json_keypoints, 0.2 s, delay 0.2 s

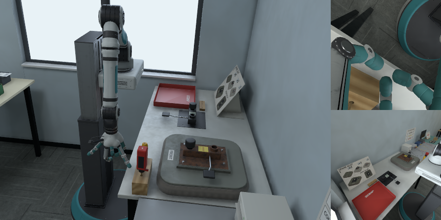R 108 -418 102, 1 1 -100, 30 95 1, 19, tips 0 -18 133, 110 -35 132, 10 14 132, -10 14 132, -110 -36 132. Base. Camera 403 -1528 948, -4 89 -45, 100 8 5
{"arm": {"points": [106.6, -418.7, 222.3, 102.1, -436.6, 102.1, 113.9, -399.2, 102.5], "thumb": [0.0, -18.4, 132.6], "index": [109.8, -35.4, 132.1], "middle": [10.0, 13.8, 131.7], "ring": [-10.3, 14.1, 132.1], "little": [-110.0, -36.0, 131.7]}, "base": [0.0, 0.0, 0.000]}

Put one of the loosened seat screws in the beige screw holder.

{"arm": {"points": [105.8, -418.0, 231.4, 100.9, -436.6, 111.3, 113.0, -398.2, 111.6], "thumb": [0.0, -18.3, 132.9], "index": [112.6, -36.5, 129.2], "middle": [10.6, 14.2, 131.9], "ring": [-10.7, 14.6, 132.4], "little": [-113.7, -37.1, 128.0]}, "base": [-0.1, 0.0, 0.000]}
